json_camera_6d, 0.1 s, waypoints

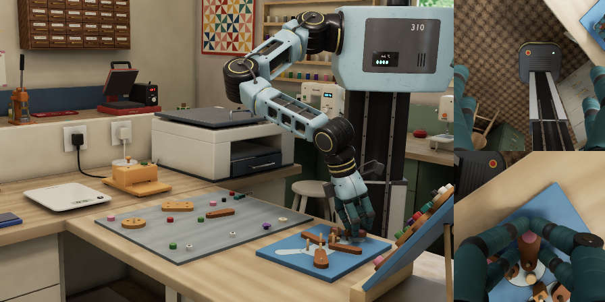R 298 169 1208, 31 91 26, 20 20 -96, 0, tips 19 -6 131, 19 7 130, -19 16 131, -19 -17 131. L 567 -191 1157, -2 98 21, -100 -3 3, 112, tips 19 66 131, 19 -66 131, -19 -66 131, -19 66 131. Base. Camera 455, 2 -98 -21
{"right": {"position": [0.298, 0.169, 1.208], "rotation": [0.929, -0.350, 0.116, 0.196, 0.203, -0.959], "gripper": 0.000, "thumb": [0.019, -0.006, 0.131], "index": [0.019, 0.007, 0.130], "middle": [-0.019, 0.016, 0.131], "ring": [-0.019, -0.017, 0.131]}, "left": {"position": [0.567, -0.191, 1.157], "rotation": [-0.033, 0.206, -0.978, -0.999, -0.026, 0.029], "gripper": 0.112, "thumb": [0.019, 0.066, 0.131], "index": [0.019, -0.066, 0.131], "middle": [-0.019, -0.066, 0.131], "ring": [-0.019, 0.066, 0.131]}, "base": [0.000, 0.000, 0.000]}

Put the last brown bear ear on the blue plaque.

{"right": {"position": [0.298, 0.180, 1.210], "rotation": [0.930, -0.346, 0.123, 0.205, 0.210, -0.956], "gripper": 0.000, "thumb": [0.019, -0.005, 0.130], "index": [0.019, 0.004, 0.129], "middle": [-0.019, 0.011, 0.130], "ring": [-0.019, -0.010, 0.129]}, "left": {"position": [0.567, -0.191, 1.158], "rotation": [-0.033, 0.207, -0.978, -0.999, -0.026, 0.029], "gripper": 0.112, "thumb": [0.019, 0.066, 0.131], "index": [0.019, -0.066, 0.131], "middle": [-0.019, -0.066, 0.131], "ring": [-0.019, 0.066, 0.131]}, "base": [0.000, 0.000, 0.000]}
